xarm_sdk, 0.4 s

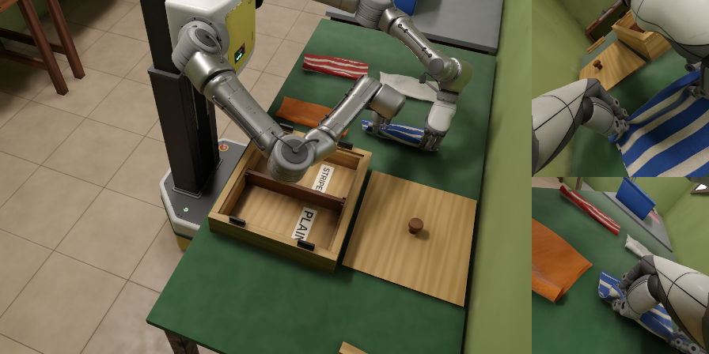R 592 -1 33, 0 0 -100, 1 100 0, 0, tips 17 38 133, 24 53 134, 6 51 136, -11 52 132. L 750 -20 37, 0 1 -100, 1 100 1, 0, tips 17 -40 136, 26 -52 135, 6 -52 136, -11 -52 131. Base. Camera 622 -1118 1064, -22 59 -77, 93 36 1
right.set_servo_cartesian([591.7, -0.7, 32.8, 179.8, -0.2, 179.7])
right.set_gripper_position(0)
right.move_thumb(16.6, 38.1, 133.3)
right.move_index(24.2, 53.3, 134.3)
right.move_middle(6.2, 50.8, 135.6)
right.move_ring(-11.2, 51.9, 131.7)
left.set_servo_cartesian([750.0, -20.2, 36.9, 179.6, 0.1, 179.6])
left.set_gripper_position(0)
left.move_thumb(16.6, -39.7, 135.6)
left.move_index(25.7, -51.7, 134.9)
left.move_middle(6.3, -52.1, 136.2)
left.move_ring(-11.1, -51.7, 131.4)
base.move(0.0, 0.0, 0.0)

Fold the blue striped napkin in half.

right.set_servo_cartesian([591.2, -19.8, 22.5, 180.0, -0.2, 179.7])
right.set_gripper_position(4)
right.move_thumb(16.5, 44.8, 131.3)
right.move_index(23.5, 50.3, 133.1)
right.move_middle(5.9, 47.6, 134.0)
right.move_ring(-11.2, 52.2, 131.7)
left.set_servo_cartesian([749.5, -42.7, 24.8, 179.7, 0.3, 179.6])
left.move_thumb(18.6, -55.7, 130.6)
left.move_index(23.5, -45.3, 132.7)
left.move_middle(6.0, -47.5, 134.0)
left.move_ring(-11.1, -52.2, 131.3)
base.move(0.0, -0.1, 0.0)
